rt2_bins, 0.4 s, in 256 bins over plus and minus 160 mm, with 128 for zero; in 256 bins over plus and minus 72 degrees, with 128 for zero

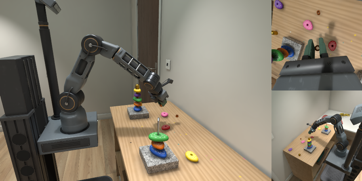R 568 -35 945, 48 35 -80, 46 -88 -11, 16. Base. Camera 214 -891 1294, 21 93 -29, 97 -23 -2

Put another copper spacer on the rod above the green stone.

0 90 67 150 126 126 103 254 128 128 128
